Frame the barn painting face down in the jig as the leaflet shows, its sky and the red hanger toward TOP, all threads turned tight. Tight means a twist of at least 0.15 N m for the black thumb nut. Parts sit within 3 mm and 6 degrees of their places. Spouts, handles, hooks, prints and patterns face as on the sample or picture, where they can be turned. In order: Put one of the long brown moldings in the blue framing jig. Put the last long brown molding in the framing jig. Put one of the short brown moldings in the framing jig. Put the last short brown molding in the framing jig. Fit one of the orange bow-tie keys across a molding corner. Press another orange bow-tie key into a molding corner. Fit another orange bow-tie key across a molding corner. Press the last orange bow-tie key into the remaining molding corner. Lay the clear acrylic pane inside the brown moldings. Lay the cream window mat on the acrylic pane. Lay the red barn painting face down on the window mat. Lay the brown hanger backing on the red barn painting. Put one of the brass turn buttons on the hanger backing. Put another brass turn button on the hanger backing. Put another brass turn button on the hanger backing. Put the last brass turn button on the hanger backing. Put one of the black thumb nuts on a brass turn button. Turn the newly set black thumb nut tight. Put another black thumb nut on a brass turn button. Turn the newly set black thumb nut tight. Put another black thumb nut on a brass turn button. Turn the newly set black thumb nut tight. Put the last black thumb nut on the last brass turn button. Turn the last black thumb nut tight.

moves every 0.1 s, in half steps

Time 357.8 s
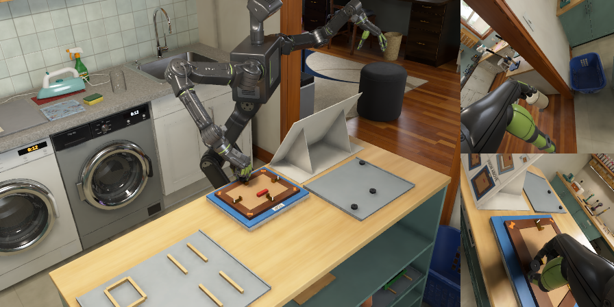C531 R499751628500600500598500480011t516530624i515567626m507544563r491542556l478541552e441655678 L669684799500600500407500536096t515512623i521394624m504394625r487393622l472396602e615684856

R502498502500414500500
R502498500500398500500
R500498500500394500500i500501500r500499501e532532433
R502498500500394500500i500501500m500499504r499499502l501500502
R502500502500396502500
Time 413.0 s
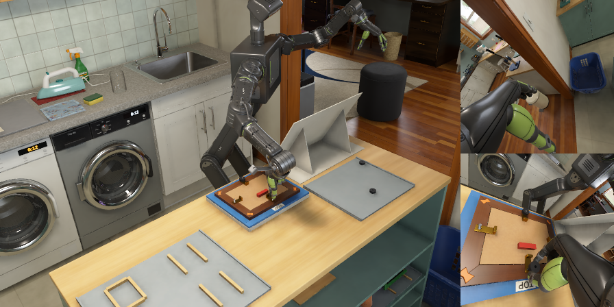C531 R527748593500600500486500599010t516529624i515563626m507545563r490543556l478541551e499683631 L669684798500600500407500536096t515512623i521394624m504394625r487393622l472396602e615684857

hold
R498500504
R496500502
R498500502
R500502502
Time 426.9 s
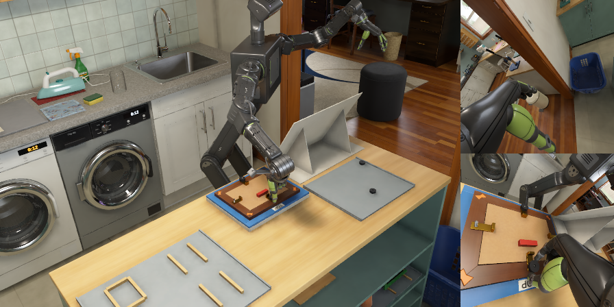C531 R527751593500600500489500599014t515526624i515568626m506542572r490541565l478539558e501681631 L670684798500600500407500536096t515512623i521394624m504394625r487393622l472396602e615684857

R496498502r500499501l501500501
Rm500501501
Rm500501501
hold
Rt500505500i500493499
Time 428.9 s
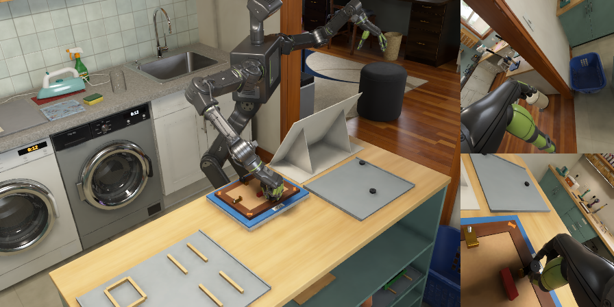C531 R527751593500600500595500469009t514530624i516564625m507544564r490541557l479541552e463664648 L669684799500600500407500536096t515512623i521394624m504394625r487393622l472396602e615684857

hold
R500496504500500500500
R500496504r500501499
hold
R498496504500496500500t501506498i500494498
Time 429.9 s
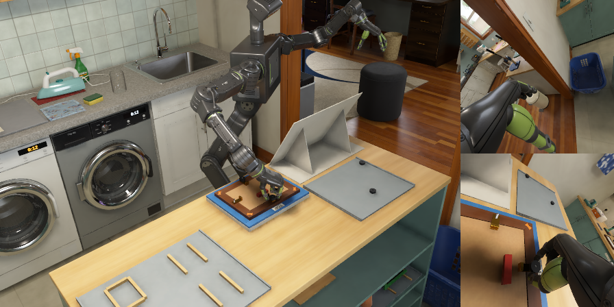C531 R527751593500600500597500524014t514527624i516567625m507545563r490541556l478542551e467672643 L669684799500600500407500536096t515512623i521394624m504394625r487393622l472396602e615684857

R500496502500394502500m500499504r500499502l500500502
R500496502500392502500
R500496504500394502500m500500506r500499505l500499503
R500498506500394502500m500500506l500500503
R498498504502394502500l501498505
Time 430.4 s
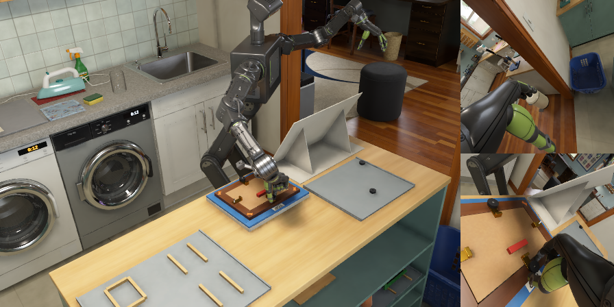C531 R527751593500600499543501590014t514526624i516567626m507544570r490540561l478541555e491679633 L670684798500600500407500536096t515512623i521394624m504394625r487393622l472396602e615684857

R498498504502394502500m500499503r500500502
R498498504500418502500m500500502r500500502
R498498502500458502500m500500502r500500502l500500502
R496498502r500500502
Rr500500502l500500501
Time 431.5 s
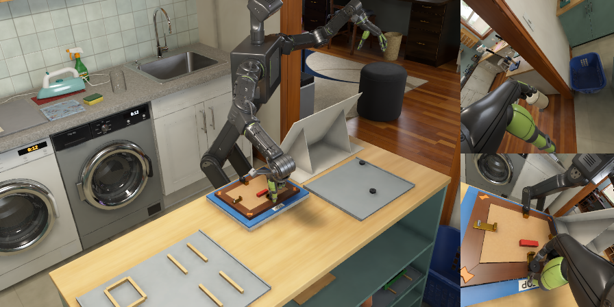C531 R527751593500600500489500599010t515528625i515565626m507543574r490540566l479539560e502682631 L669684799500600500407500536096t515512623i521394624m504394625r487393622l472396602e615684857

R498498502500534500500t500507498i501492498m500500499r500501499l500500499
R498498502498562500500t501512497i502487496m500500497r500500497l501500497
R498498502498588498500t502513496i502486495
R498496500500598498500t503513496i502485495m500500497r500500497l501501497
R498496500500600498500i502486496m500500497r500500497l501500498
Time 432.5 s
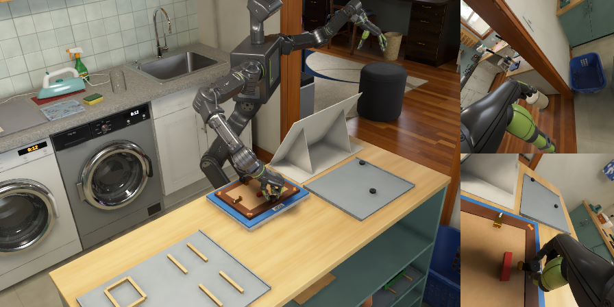C531 R527751593499600501599501513008t514530624i516563626m507544566r490540559l479540553e468671643 L669684799500600500407500536096t515512623i521394624m504394625r487393622l472396602e615684856

R498496502498596498500m500500497l500501498
R498496502498560498500m500501498r499501499
hold
hold
Rm500501499r500501499l500501499
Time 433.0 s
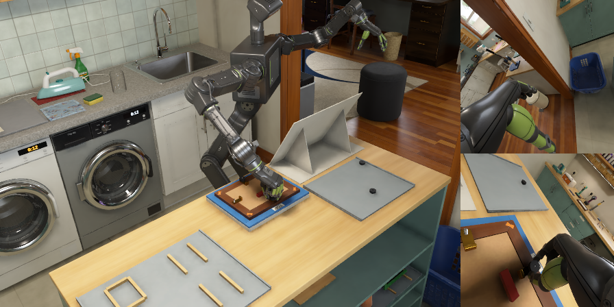C531 R527751593500600500595500468009t515530624i516563626m507545563r490541557l478541552e463664648 L669684798500600500407500536096t515512623i521394624m504394625r487393622l472396602e615684856

hold
hold
R498496502500502500500
hold
hold
R496496502500492500500t502510498i501490497r500501500
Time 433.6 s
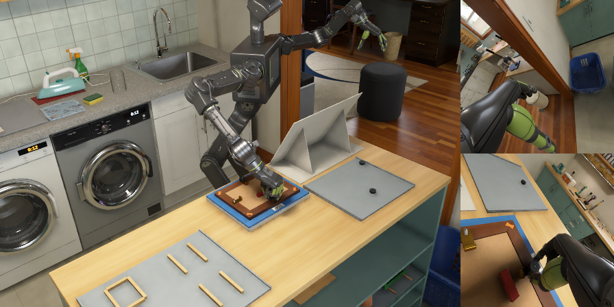C531 R527751593500600500595500468009t515530624i516563626m507545562r490542556l478542551e463664648 L669684798500600500407500536096t515512623i521394624m504394625r487393622l472396602e615684856

R498496502500478500500t501503499i500497499
R498498502500446500500t500499500i500501500r500499500
R498498502500414500500t499497500i500503500r500499500
R500498502500396500500t499496500i500502500
R500498504500392500500
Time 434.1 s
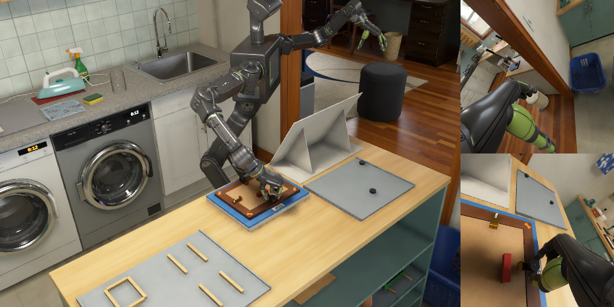C531 R527751593500600500599500514013t515528624i516567626m507545562r490542556l478542551e469673642 L669684799500600500407500536096t515512623i521394624m504394625r487393622l472396602e615684856

R500496504500394502500t500499500
R500496504500394502500
R500496506500392502500t500501500
R498498506500394502500
R498498504502394502500
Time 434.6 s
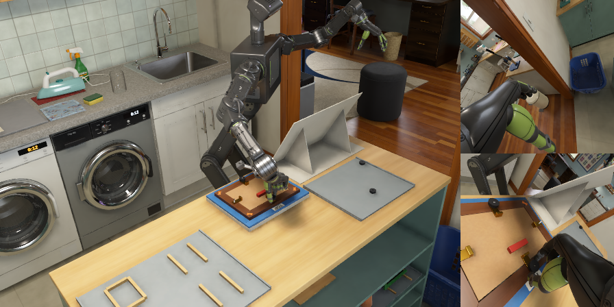C531 R527751593501600499534501594015t515526624i516567626m507545562r490542556l478542551e493680632 L670684798500600500407500536096t515512623i521394624m504394625r487393622l472396602e615684857

R498498504502400502500i500501500m500499504r500499502l500499501
R498498504500436502500m500499506r500499506l501498505
Rm499500506r500499505l500498504
Rm499500506l501498504
Rm500500502r500500502l501498503
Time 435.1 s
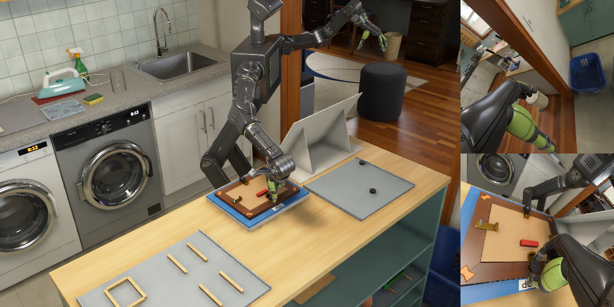C531 R527751593500600500487500599015t515527624i516568626m506544569r490540561l478540555e501682631 L669684799500600500407500536096t515512623i521394624m504394625r487393622l472396602e615684857

Rt500504500i500493499m500499505r500500505l501499504
R500498502500502500500
R500498502500508500500t500504500i500494499l500501502
R500496502500518500500t500502499i500496499
R500496502498534500500t501507498i501491498m500500498r500500498l500501499
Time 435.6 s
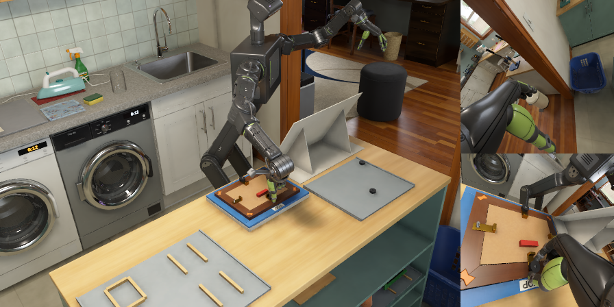C531 R527751593500600500494500600011t515528624i515565626m506543574r490540566l479539559e501682631 L669684799500600500407500536096t515512623i521394624m504394625r487393622l472396602e615684857

R498498502498562500500t502512497i502487496m500500497r500500497l501500497
R498498502500586500500t501508498i501491497m500500497l501500497
R498498500500598498500t501506499i500493498m500500497r500500497
R496496500498602498500t502507498i501492498m500500497r500500497l500500498
R496496502498602498500t502509498i501491498m500500497r500500497l500500498
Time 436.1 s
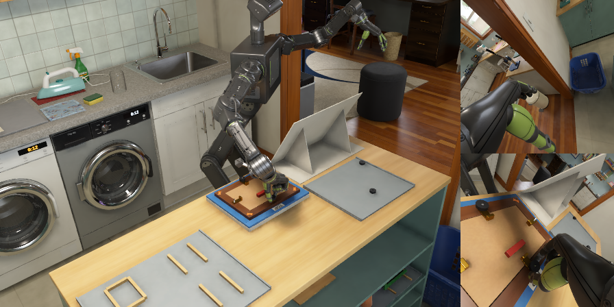C531 R527751593499600500564501577009t514530624i515564625m506544570r490540562l479539556e485678634 L669684799500600500407500536096t515512623i521394624m504394625r487393622l472396602e615684857

R498498502500602498500t502510498i502489497m500500497r500500497l500500498e407470538
R498498502500604498500t502511497i501487496m500500497r500500497l500501498
R498498502498604498500m500500497l500501498
R496498502498602500500m500500497r500501498l500501498
R496496500498594500500l500501498
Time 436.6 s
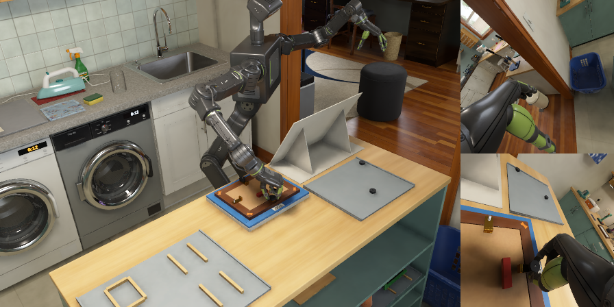C531 R527751593499600500600501494008t514530624i515564625m507544565r491540558l479540553e465668646 L669684799500600500407500536096t515512623i521394624m504394625r487393622l472396602e615684856

R498496500498560498500
Rm500501499r499501499l500501499
hold
R498498500500500500500
Ri502489497m500501499r500501499
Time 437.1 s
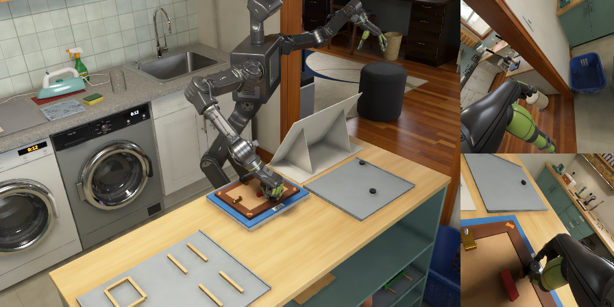C531 R527751593500600500595500468009t515530624i515563625m507545563r490542557l478542551e463664648 L669684799500600500407500536096t515512623i521394624m504394625r487393622l472396602e615684856

R498496502500498500500t501509498i501491498
R498498502500492500500t500503499i500497499m500499500
R498498502500480500500t500499500i500501500m500499501r500499501
R498498502500446500500t500497500i500502500
R498498502500412500500
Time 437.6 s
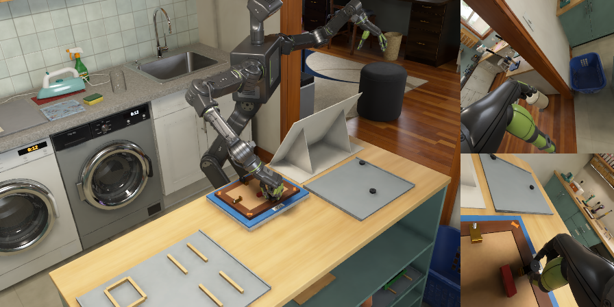C531 R526751593500600500599500487012t515528624i515566626m507544563r490541557l478542551e463668647 L669684799500600500407500536096t515512623i521394624m504394625r487393622l472396602e615684856

R500498502500396500500
R502498502500394502500
R502496504500394502500
R500496506500394502500i500499499
R498496506502394502500
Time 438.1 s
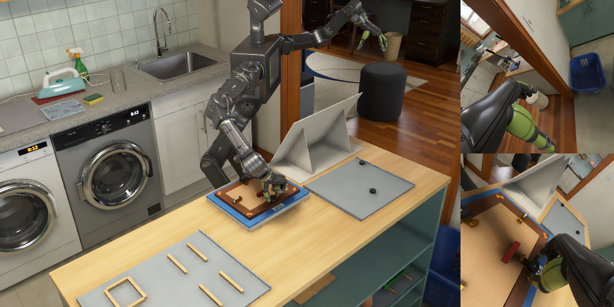C531 R527751593500600499567501574014t515527624i515567625m507544563r490541557l478542551e483677635 L669684798500600500407500536096t515512623i521394624m504394625r487393622l472396602e615684856

R498498504502394502500
R498498504500394502500
R498498504500400502500
R498498502500436502500
R498498502
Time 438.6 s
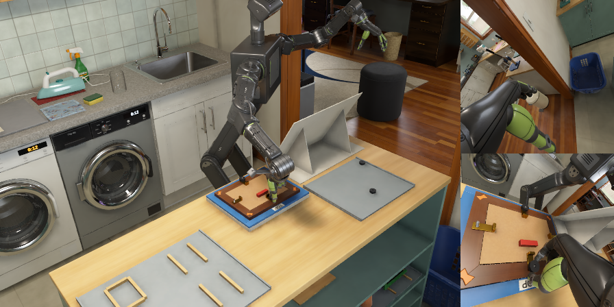C531 R527751593500600500488500599014t515527624i515567625m507544563r490541557l478542551e501682631 L670684798500600500407500536096t515512623i521394624m504394625r487393622l472396602e615684857

R496498502500496500500
Ri500500501
hold
Rm500500501r500500501l500500501
Rm500498503r500500502l500498504
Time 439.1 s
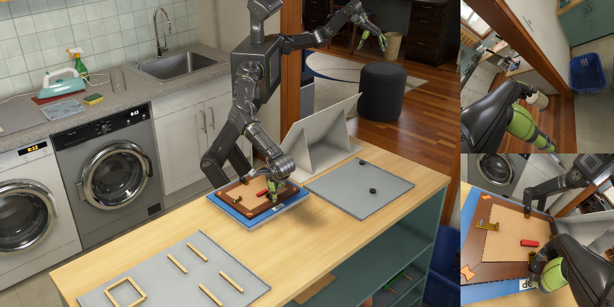C531 R527751593500600500487500599014t515527624i515567626m507544564r490541558l478542552e502682631 L669684798500600500407500536096t515512623i521394624m504394625r487393622l472396602e615684857

R500496504m500499507r500499506l500499503
R500496504t500499500i500500499m500501505r500499505l501498505
R500498504m500500504r500500503l500500503
Ri500501500m500500502r500500502l500500503
Rm500500502r500500502l500500502
Rm500500502r500500502
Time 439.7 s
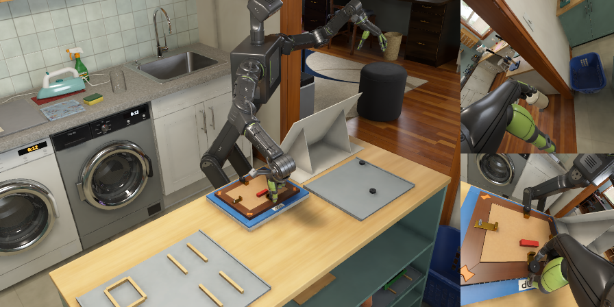C531 R527751593500600500487500599015t514526624i515568625m507543571r490540564l478540558e502682631 L669684798500600500407500536096t515512623i521394624m504394625r487393622l472396602e615684857

R498496502500502500500t500504500i500495500m499500503r500500502l501499502
R498496502500504500500
R500496502500512500500i500494500
R500498502500524500500t501500500i500498499
R498498502498548500500t501504499i501493498r500500499l500500499
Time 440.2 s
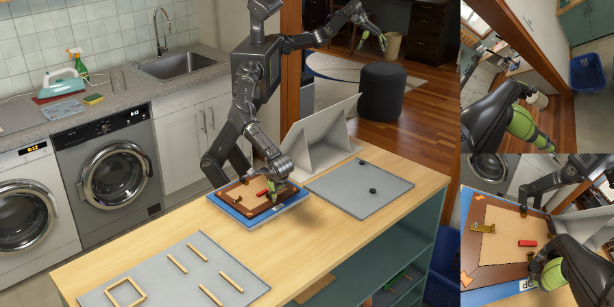C531 R527751593500600500496500600011t514528624i515565626m506543574r490540566l479539560e501682631 L669684799500600500407500536096t515512623i521394624m504394625r487393622l472396602e615684857

R498498502498576500500t502509498i502489497m500500497r500500497l500500497
R498498502500594498500t502512497i502487496l501500497
R496498500500602498500m500500497r500500497
R496496500498602500500t501513497m500500497r500500497l501501497
R496496502498602500500i501488497m500500497e405470537 Le500500498
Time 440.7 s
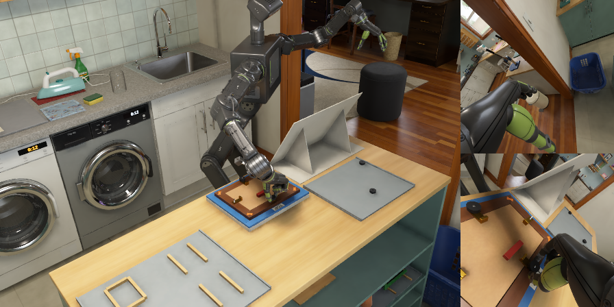C531 R527751593499600500570501571009t515530624i516564625m506543570r490540562l479539556e483677635 L669684799500600500407500536096t515512623i521394624m504394625r487393622l472396602e615684857

R498498502500604498500t502511497i502487496m500500497r500500497l500500498
R498498502500604496500m500500497r500500497l500500498
R496498502498602498500
R496498502498602500500m500500497r500501498l500501498
R498496504498580498500
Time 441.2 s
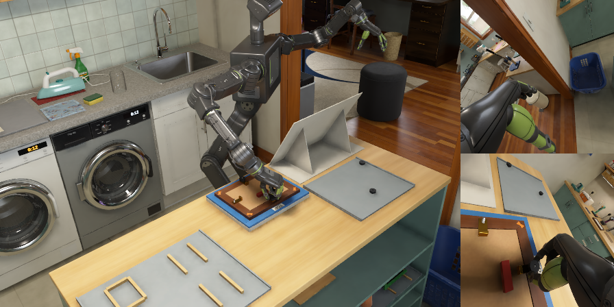C531 R527751593499600500599501484008t515530624i516564625m506543566r490540558l479540553e464667647 L669684799500600500407500536096t515512623i521394624m504394625r487393622l472396602e615684856

R498496504498538498500
Rm500501498r499501499l500501499
hold
R500496502500500500500
Rt502512497m500501500r500501499
hold
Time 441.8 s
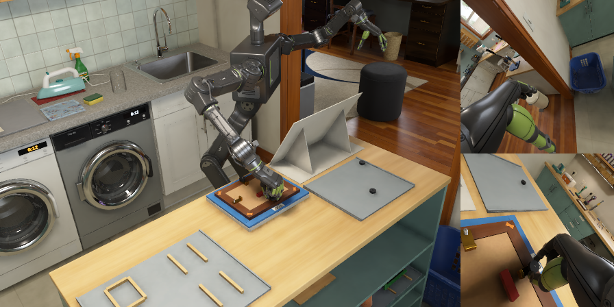C531 R527751593500600500595500468009t515530624i516563625m506545563r490542556l478541551e462664648 L669684798500600500407500536096t515512623i521394624m504394625r487393622l472396602e615684856

R498498502500496500500t501506499i501494499
R498498502500488500500t500500499i500499500m500499500r500499500
R498498504500464500500t500498500i500502500
R500498504500428502500t500498500i500502500
R500498502500402500500
